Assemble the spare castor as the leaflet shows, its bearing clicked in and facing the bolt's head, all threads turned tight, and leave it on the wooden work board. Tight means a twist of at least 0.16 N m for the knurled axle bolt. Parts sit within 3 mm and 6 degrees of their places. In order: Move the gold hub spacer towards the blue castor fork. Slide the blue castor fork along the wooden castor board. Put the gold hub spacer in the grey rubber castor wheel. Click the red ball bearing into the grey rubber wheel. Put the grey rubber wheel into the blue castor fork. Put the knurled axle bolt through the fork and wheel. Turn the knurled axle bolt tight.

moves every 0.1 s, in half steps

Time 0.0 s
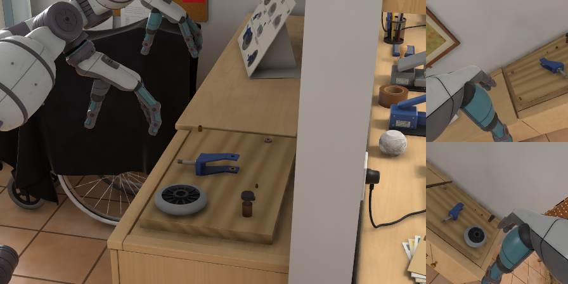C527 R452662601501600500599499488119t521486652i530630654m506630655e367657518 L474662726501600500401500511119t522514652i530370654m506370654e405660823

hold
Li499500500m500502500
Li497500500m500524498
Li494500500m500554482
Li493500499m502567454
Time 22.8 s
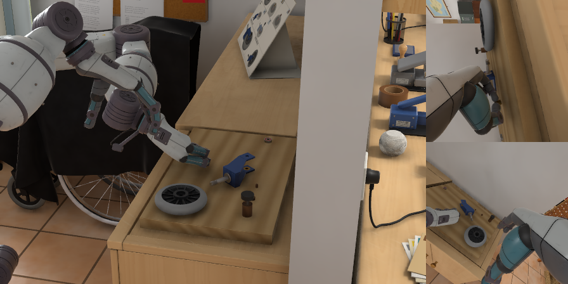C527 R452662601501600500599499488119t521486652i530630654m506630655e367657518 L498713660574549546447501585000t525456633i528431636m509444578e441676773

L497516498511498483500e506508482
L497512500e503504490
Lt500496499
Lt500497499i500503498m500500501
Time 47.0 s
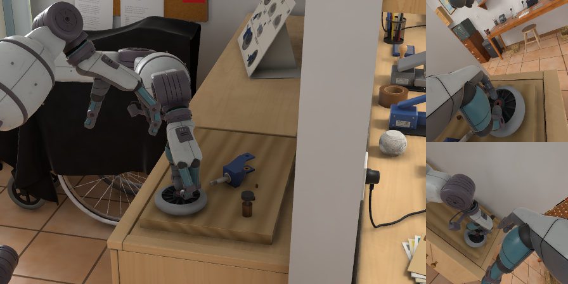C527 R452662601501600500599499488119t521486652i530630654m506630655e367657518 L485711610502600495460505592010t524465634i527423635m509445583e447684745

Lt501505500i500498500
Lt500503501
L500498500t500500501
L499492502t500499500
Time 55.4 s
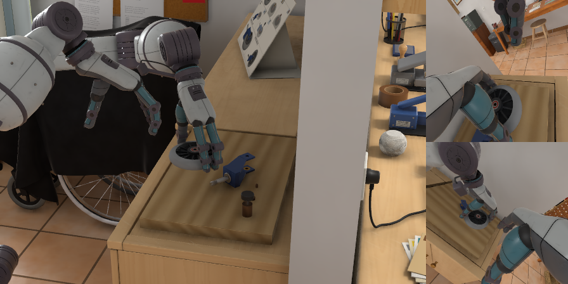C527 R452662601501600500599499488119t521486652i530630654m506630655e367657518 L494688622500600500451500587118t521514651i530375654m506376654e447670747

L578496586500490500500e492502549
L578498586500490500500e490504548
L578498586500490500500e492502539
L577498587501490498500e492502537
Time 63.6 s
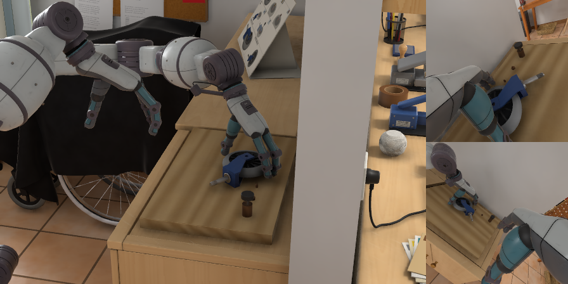C527 R452662601501600500599499488119t521486652i530630654m506630655e367657518 L525712651499600500431499572119t522523648i530361647m505366652e444682762

Lt500499499i500497498
Li500503503m500498499
Lt502499500i500506503
Lt500499500i500504502
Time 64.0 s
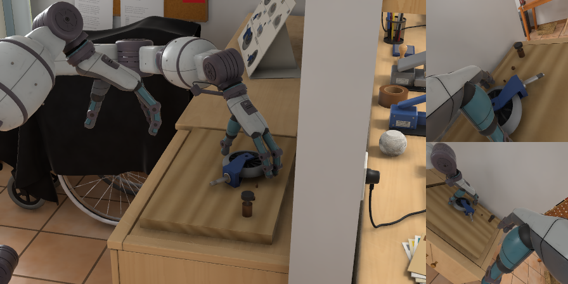C527 R452662601501600500599499488119t521486652i530630654m506630655e367657518 L525711651499600500431499572119t523521647i530362649m505363651e444682762

hold
Li500501501
hold
L500494500
L500482500
L500468500
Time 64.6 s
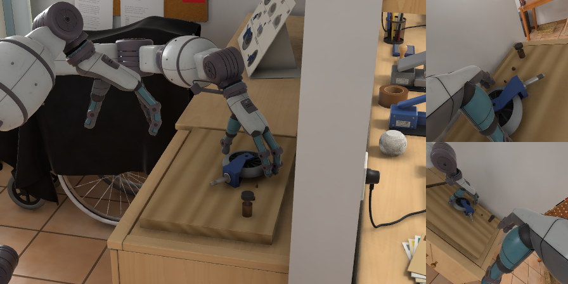C527 R452662601501600500599499488119t521486652i530630654m506630655e367657518 L525710651499600500431499572119t522520648i530363650m505363651e444681762

L500456500e502472497
L500452487500498500500t500498501i500504502m501504502
L497458465500490500500t500495504i500507504m501508504
L496472436501482498500t500492505i500510505m500510504
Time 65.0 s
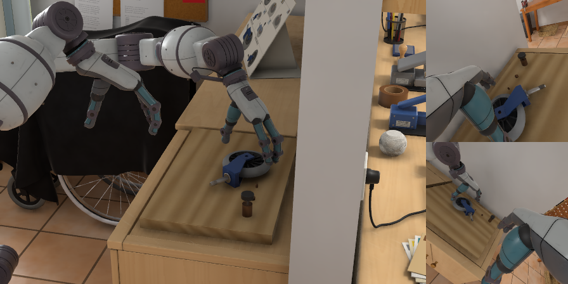C527 R452662601501600500599499488119t521486652i530630654m506630655e367657519 L525700648499600499428500570119t521519649i530366651m506366653e445675758

L495478412501476498500t500490504i500511503m500511502
L493480398501472498500t500488502i500512501m500511500e514468410
L492482393501470498500t500488501i500509500m500511499e510462402
L491480391501470498500t500488501i500508500m500511500e505462395
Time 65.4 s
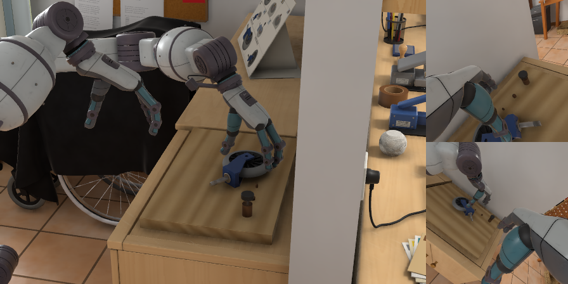C527 R452662601501600500599499488119t521486652i530630654m506630655e367657518 L524696627499600500416499554106t521507653i530381654m506380654e448669740

L491482391501470498500i500509500m500511500e499466390
L493484398500470497500i500511500m500511500e495470392
L494486409500474497500t500499498i500511500m500511500e490474401
L497488429501480498500t500495499i500511500m500511500
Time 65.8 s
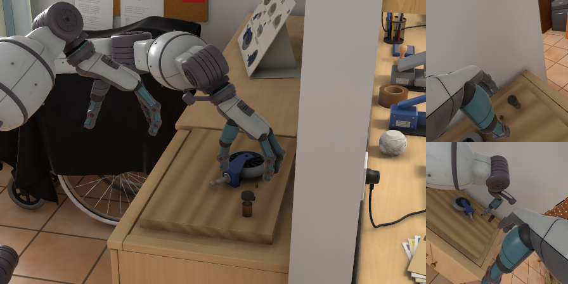C527 R452662601500600500599499488119t521486652i530630654m506630655e367657519 L522693605499600500406499535084t521498654i530393655m506394654e447662717

L496490449501486498500t500492499i500511500m500511500
L498494470500490497500t500490500i500511500m500511500
L499498489500496497500t500489500i500506500m500505500
L501500498t500489500i500505500m500505500
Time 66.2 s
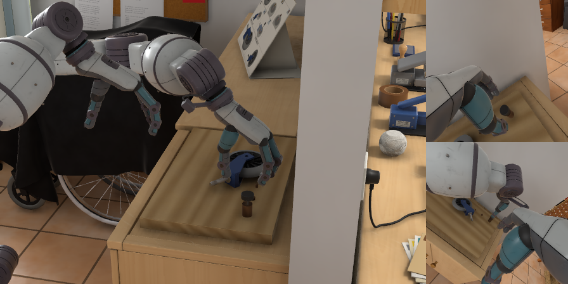C527 R452662601501600500599499488119t521486652i530630654m506630655e367657518 L521691598500600500404500528060t521487653i530406655m506407654e445660708

Lt500489500i500504500
Lt500501500i500502500m500501500
Lt500495499i500506499m500503499
Lt500499500i500501500m500501500
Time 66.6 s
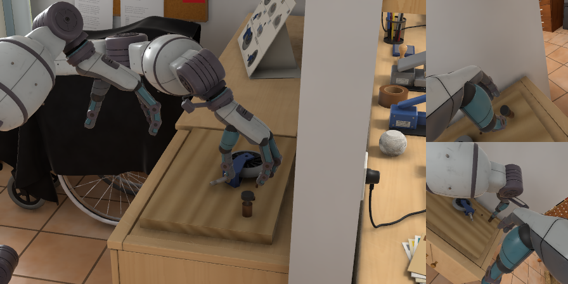C527 R452662601501600500599499488119t521486652i530630654m506630655e367657518 L521691598500600500404500528051t521481653i530410654m506409654e445660708

Lt500495500
Lt500499500i500499500
L500514500t500493500i500504500m500502500
L500534500t500499500i500499500m500500501
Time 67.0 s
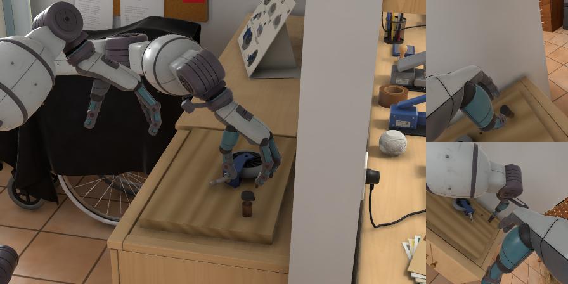C527 R452662601501600500599499488119t521486652i530630654m506630655e367657518 L521692598500600500404500528045t522476653i530411654m506410654e446661708

L500546503t500498500i500501500m500501500
L500544503i500497500m500499500
L500538500
L498528499i500499500m499500500
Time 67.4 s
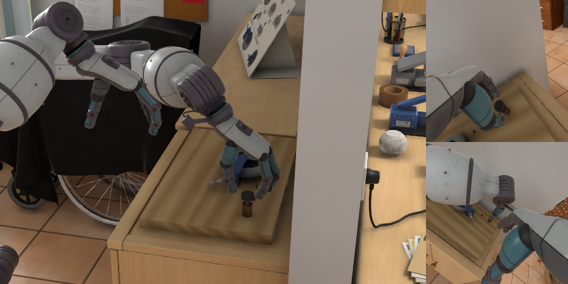C527 R452662601501600500599499488119t521486652i530630654m506630655e367657518 L521701598500600500404500528043t522474653i530410654m506410654e446666709

L498518499t500497500i500504500m500504500e502502501
Lt500494500i500508500m500508500
L500502500t500491500i500511500m500510500
Lt500490500i500511500m500511500
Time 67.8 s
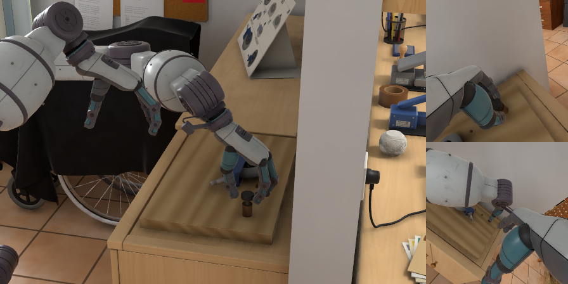C527 R452662601501600500599499488119t521486652i530630654m506630655e367657518 L521704598500600500404500528031t522469653i530417655m506417654e446667710

Lt500490500i500505500m500505500
Lt500502500i500499500m500505500
Lt500499499i500503499m500500499
Lt500496498i500507498m500501499
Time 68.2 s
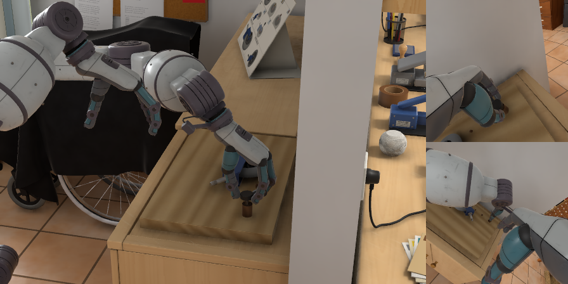C527 R452662601501600500599499488119t521486652i530630654m506630655e367657518 L521704598500600500404500528025t522466653i530420655m506423655e446667710

hold
Lt500494499m500501500
Lt501494499
L500494500m500502500
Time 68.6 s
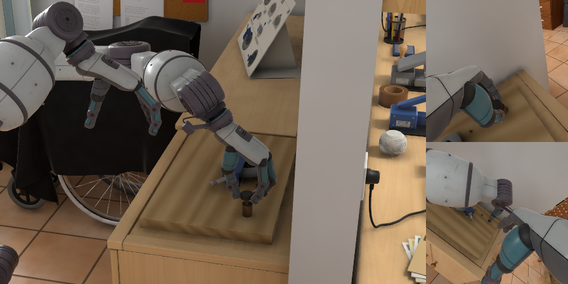C527 R452662601501600500599499488119t521486652i530630654m506630655e367657518 L521704598500600500404500528023t521465653i530421655m506423654e446667710

L500488500
L500478500t501494499
L500470500
L500462500t501493499i500506499
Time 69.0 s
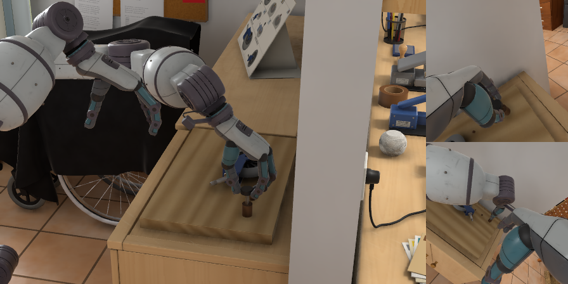C527 R452662601501600500599499488119t521486652i530630654m506630655e367657518 L521700598500600500404500528023t521465653i530421655m506423655e446665709

L500458500i500507499m500502499
L501462516500490500500t501492498
L502468540500472500500
L505478562500454500500e502476524
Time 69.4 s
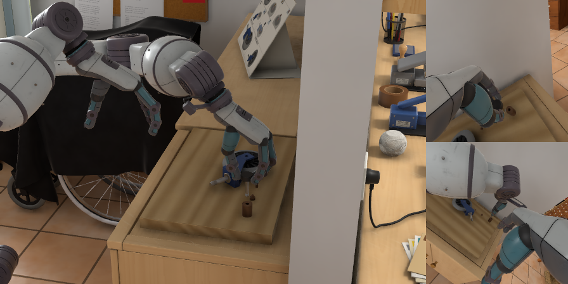C527 R452662601501600500599499488119t521486652i530630654m506630655e367657518 L521692602500600500402500519022t521465653i530422655m505424654e446661710

L504490574502442501500t501491498i499507498e501478518
R509508505504504498500t500503501i500497501m500496500 L506498581502436501500m501502499e501480516
R525520510508510496500t500507501i500493501m500493500 L506500578503436500500
R547534518513520493500t500510501i500490501m500490500 L507500579503436500500
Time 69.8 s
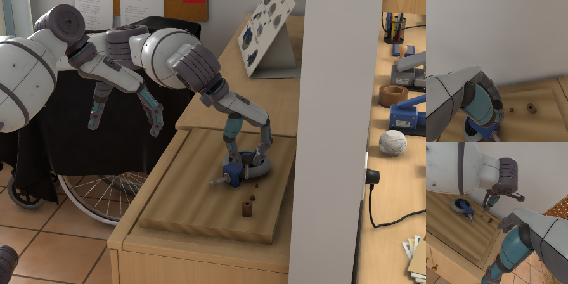C527 R454664602502600503599498485117t521489653i530626655m506627654e368658519 L522690618500600499404500474022t521465653i530422655m506424654e446657715

R564548529519528489500t500511500i500490500m500489500 L506502581503434502500
R577558537523532487500t500510500i500490500m500489500 L507502582503434502500e497480498
R583566539525536487500t500510500i500490500m500489500 L506502581503434502500e492454501
R585568541527538485500t500511500i500489500m500489500 L504500579504436501500e487442500
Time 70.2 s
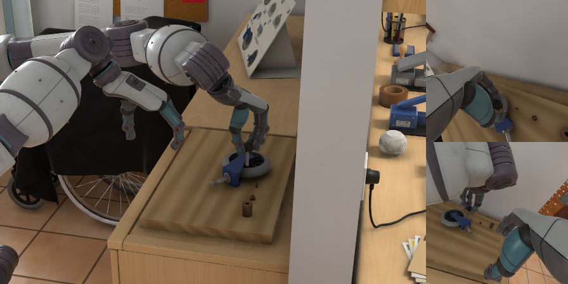C527 R470675610512598517592495462090t521503653i530612655m506613654e377664523 L524691636500600499427499432022t521465653i530422655m506423654e446653717

R587568542526538482500t500511500i500490500m500489500 L504498579504438501500e486440495
R588568540526538482500t500511500i500490500m500489500 L504498569502446501500e489452494
R587570542526538482500t500511500i500489500m500489500 L505498552502458501500e489468494
R582568541525538484500t500510500i500489500m500489500 L503500532502474501500e496480489
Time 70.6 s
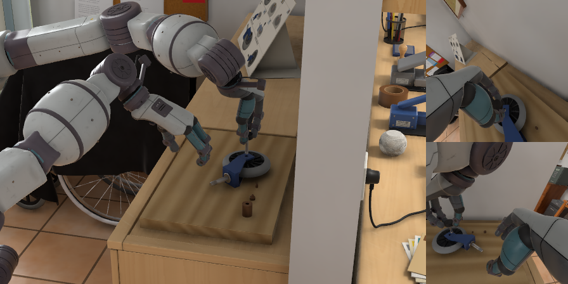C527 R490689619530590531578496437063t521516653i530599655m506599655e388673530 L525690650500600500459500409022t521465653i530422655m506423654e444643717

R573564536524534486500t500509500i500489500m500489500 L500500513502488501500
R555552527518526486500t500509500i500489500m500489500
R532542517512518491500t500509500i500494500m500495500
R515524509506510495500t500508500i500494500m500495500
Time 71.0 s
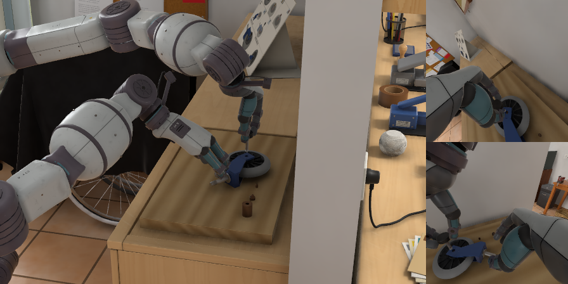C527 R502701626543583536564500423039t521527653i530586655m506586655e396682537 L525690652500600500464500407022t521465653i530422655m506423654e443642716

R506510502t500502499i500495499
Rt501514497i500487497m500492498 L500500500t502491498i500508497
Rt500501500i500499500m500499500
Rt500504500i500499500m500498500
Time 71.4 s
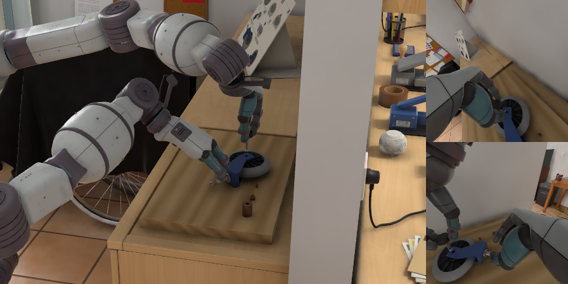C527 R503702626544582536563500422021t522537652i530577653m506581654e397683537 L525690652500600500464500407022t522465653i530422655m506424654e443642716

R500510503t499495502i500506502m500502501 L502502501499500502500
R502524507 L503506500496500502500e499496502
R502534507i500503500 L503508500496500502500e499494502
R502534504m500501500 L503508500e496492502
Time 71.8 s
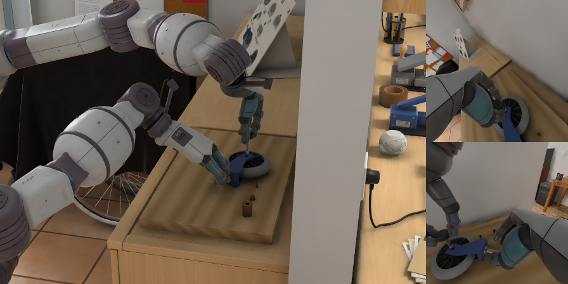C527 R504706627544582536563500422030t521532654i530583655m506583654e397685538 L525691652499600498464498407022t522465653i530422655m506424654e443642716

R502530501 L500506500e497492500
R500528500 Le498494499
R500516500500500497500
hold
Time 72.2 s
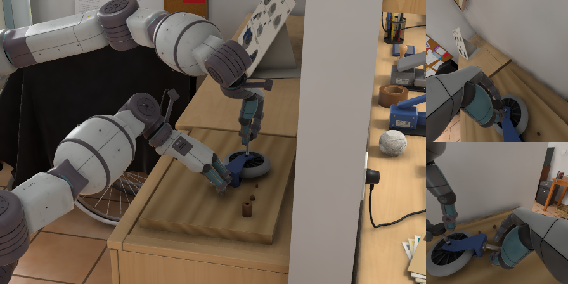C527 R504712627545582536563500422031t521532654i530583654m506583654e397688538 L525692652499600498464498407022t522465653i530422655m506424654e443640716

R500500500500500500500
hold
hold
L498502499
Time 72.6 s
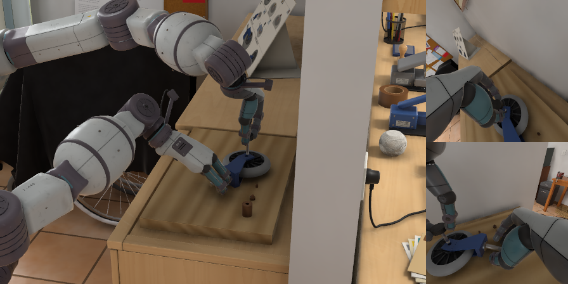C527 R504712627545582536563500422031t521532654i530583654m506583654e396688538 L525692652499600498464498407022t522465653i530422655m506424654e443640716

L497504498
L497504500
L499504502
L500504500
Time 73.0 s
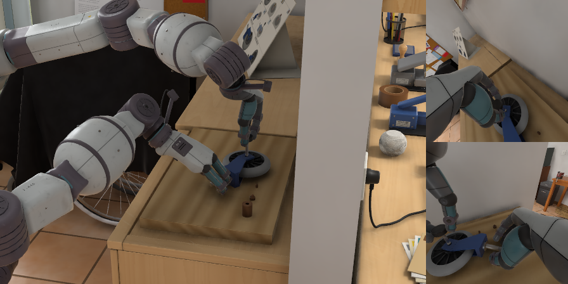C527 R504712627545582536563500422031t521532654i530583654m506583654e396688538 L525693652499600498464498407022t522465653i530422655m506424654e443641716

hold
L500504500
L500504500
L500504500
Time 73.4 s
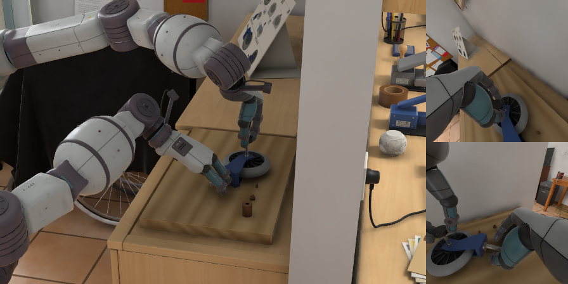C527 R504712627545582536563500422031t521532654i530583654m506583654e396688538 L525694651499600498464498407022t522465653i530422655m506424654e443641716

L500504500
L500506500
L500508500
L500510500
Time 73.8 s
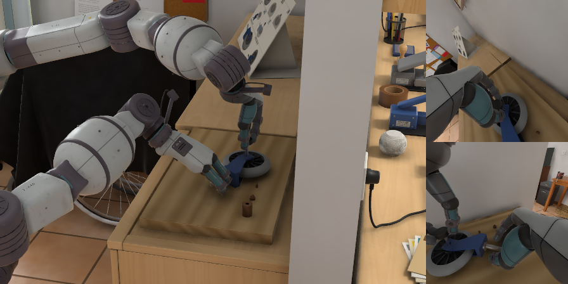C527 R504712627545582536563500422031t521532654i530583654m506583654e396688538 L525695651499600498464498407022t522465653i530422655m506424654e443642716

L500512500
L500512500
L500510500
L500510500
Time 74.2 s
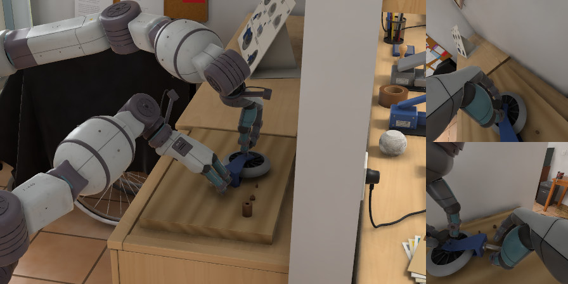C527 R504712627545582536563500422031t521532654i530583654m506583654e396688538 L525698651499600498464498407022t522465653i530422655m506424654e444643717

L500510500
L500510500
L500510500t503490498
L500512500
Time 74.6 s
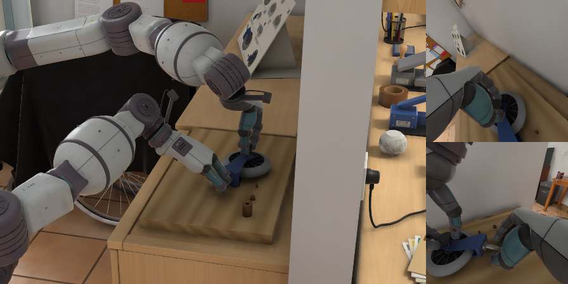C527 R504712627545582536563500422031t521532654i530583654m506583654e396688538 L525700651499600498464498407022t523465653i530422655m506424654e444644717

L500512500
L500512500
L500512500
L500508500
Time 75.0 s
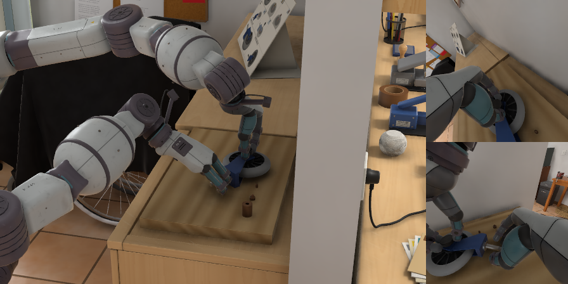C527 R504712627545582536563500422031t521532654i530583654m506583654e396688538 L525703652499600498464498407021t524465653i530422654m506424654e444646717

hold
Lt500491498
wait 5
Rt500504499i500499500m500498500 L498500499501540498500t500490498i499508498
Rt500507499i500496500m500495500 L497502498502580497500t500489498i499509498
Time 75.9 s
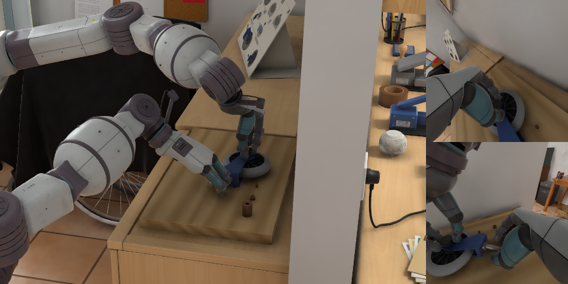C527 R504712627545582536563500422028t521534653i530583654m506582654e397688538 L525703651499600500446499416021t523464653i530421655m506423654e445645721

Rt500506500 L494502501500596497500e498476610
Rt500504500i500496500m500495500 L496502502498596499500
Rt500503500i500496500m500495500 L496502502498598499500t499490497i500511497m500503499e492498615
Rt500504500i500496500m500495500 L497502500497598500500
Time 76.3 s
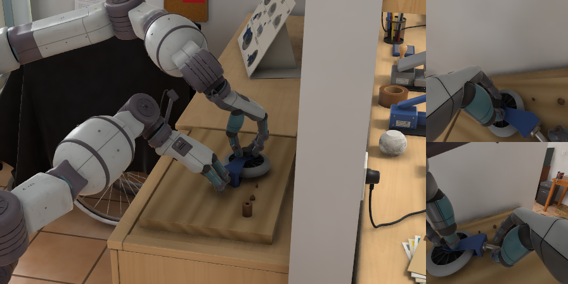C527 R504712627545582536563500422017t521539653i530577654m506576655e396687538 L524702651500600501404500472021t523463653i530421655m506423654e444642743

Rt500504500i500496500m500495500 L496502502496598502500e489522603
Rt500504500i500496500m500495500 L496502502494596501500
Rt500504500i500496500m500495500 L498500503496588499500e490532575
Rt500504500i500496500m500495500 L500500503496582499500e492526552
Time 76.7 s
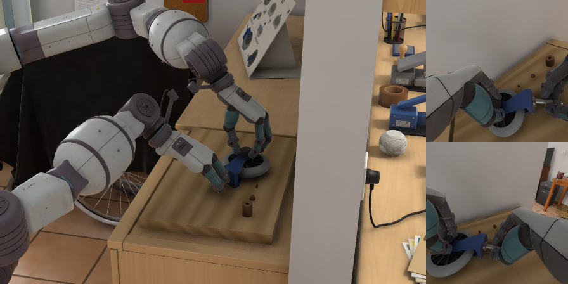C527 R504711627545582536563500422008t521543654i530573654m506571655e396688537 L524703651500600501408500539021t523464653i530422655m506423654e442647761

Rt500499500i500496500m500500499 L499500502496576499500
Ri500495500 L500500503497574500500
Ri500495500 L502500504497572500500e508550506
Ri500497500 L503500502497572500500e511564493
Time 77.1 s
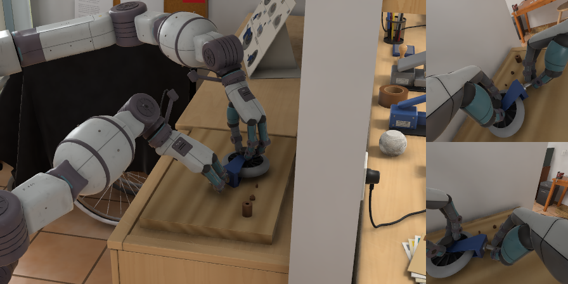C527 R504711627545582536563500422008t521541654i530568655m506571654e396688537 L524703652501600501442500581021t523464653i530422655m506423654e442656765

Rt500507499i500499499m500499500 L502498501497574500500e519590469
Rt501509498i500499499m500498500 L503498500499576502500t500493498i499506498m500502499e521602443
L504498501500580500500t500498500i500501500m500501500e522586416
Rt500507498i500496499m500497499 L503500502500574500500t500501500i500499500m500499500e517558409
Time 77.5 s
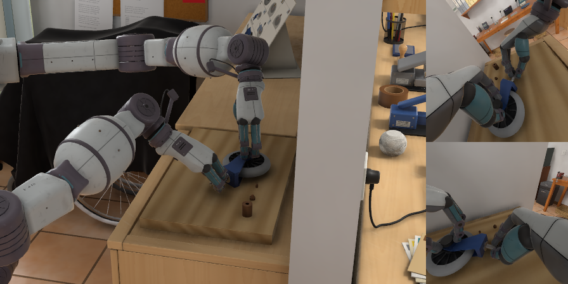C527 R504711627545582536563500422006t522544653i530569655m506571655e397688538 L524703652501600499495501600023t523465653i530421655m506423655e446675755

Rt500508498i500495498 L500498500502516501500
Rt500510497i500494498m500496498 L498500499502450501500t499501500i500500499m500499500
Rt500511497i499494498 L498498503502420501500i500499500m500498500
Rt500512496i499493497 L498498503499418502500t500503500i500496500m500496500
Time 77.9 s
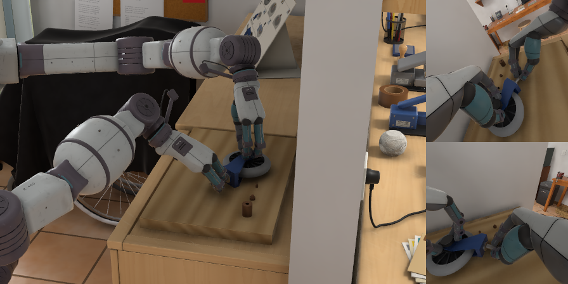C527 R504711627545582536563500422005t522544653i530568654m506570654e397688538 L524703652499600500462499593026t523466653i530419655m506420655e446678757

L498500499498420499500t500507500i500491500m500490499e490476545
L500500497498422499500t499506500i499490499m500490499e491458534
L500500497500422500500t499503500i499495499m500494500
L500500500501420498500i499500500m500499500
